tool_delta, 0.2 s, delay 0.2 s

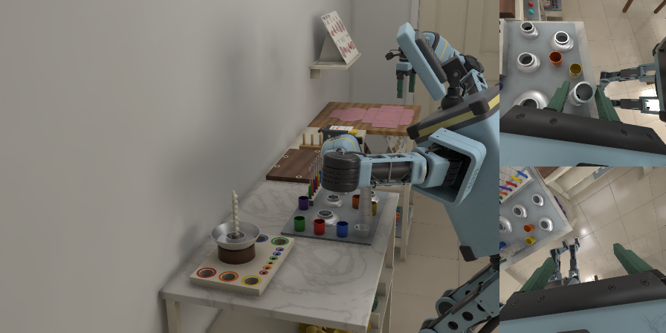R 591 480 2138, 0 100 -1, 58 1 81, 110. L 372 710 1777, 41 77 48, 77 -1 -64, 48. Base. Camera 1676, -1 34 94, 100 4 0

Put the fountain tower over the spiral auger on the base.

R500500500 L500500500500500500475
